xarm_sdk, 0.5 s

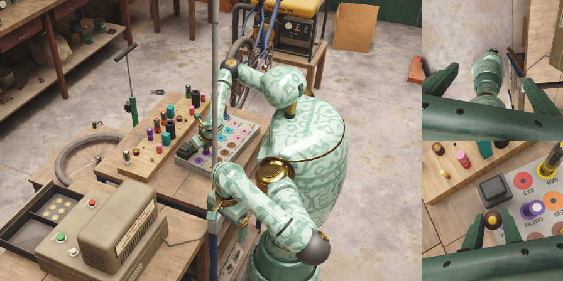R 450 -81 132, 49 -24 -84, -44 -90 0, 29. L 152 452 334, 0 -1 -100, 90 -43 0, 110. Base. Camera -83 1302 1390, 24 -73 -64, -95 -31 0
right.set_servo_cartesian([449.6, -81.5, 131.9, -179.8, -33.2, -26.0])
right.set_gripper_position(220)
left.set_servo_cartesian([152.2, 452.0, 333.9, 179.7, 0.3, 64.3])
left.set_gripper_position(850)
base.move(0.0, 0.0, 0.0)

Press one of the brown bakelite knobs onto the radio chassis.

right.set_servo_cartesian([365.3, -121.2, 113.4, -180.0, -33.1, -44.6])
right.set_gripper_position(2)
left.set_servo_cartesian([152.5, 451.7, 333.9, 179.7, 0.3, 64.3])
